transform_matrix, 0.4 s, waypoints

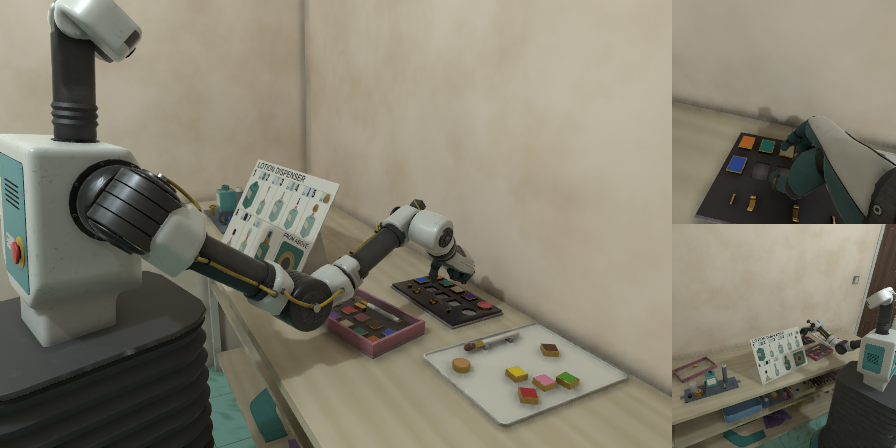R 731 -253 56, 22 44 -87, 91 -42 1, 22, tips 15 21 124, 15 72 125, 6 44 70, -10 40 62, -22 39 56. Base. Camera -221 -853 534, 67 68 -30, 72 -70 1
matrix: 0.363 0.905 0.220 0.731 0.791 -0.424 0.441 -0.253 0.492 0.014 -0.870 0.056; gripper: 0.022; thumb: 0.015 0.021 0.124; index: 0.015 0.072 0.125; middle: 0.006 0.044 0.070; ring: -0.010 0.040 0.062; little: -0.022 0.039 0.056
base: 0.000 0.000 0.000

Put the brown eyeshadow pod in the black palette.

matrix: 0.543 0.768 0.338 0.696 0.662 -0.640 0.391 -0.418 0.517 0.012 -0.856 0.061; middle: 0.006 0.044 0.073; ring: -0.010 0.040 0.066; little: -0.021 0.039 0.059
